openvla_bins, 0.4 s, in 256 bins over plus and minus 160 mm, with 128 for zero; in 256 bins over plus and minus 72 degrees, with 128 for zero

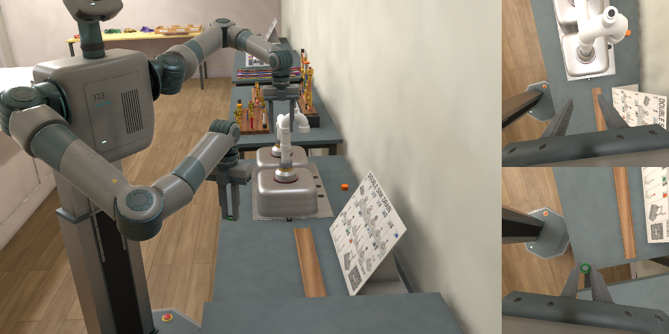R -60 142 1314, 4 91 42, 94 11 -33, 23. L 117 -145 1686, 4 91 42, 100 -4 -1, 60. Base. Camera 984, -4 -91 -42

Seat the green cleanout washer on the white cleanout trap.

128 128 128 128 128 128 0 128 128 128 128 128 128 120 132 133 131
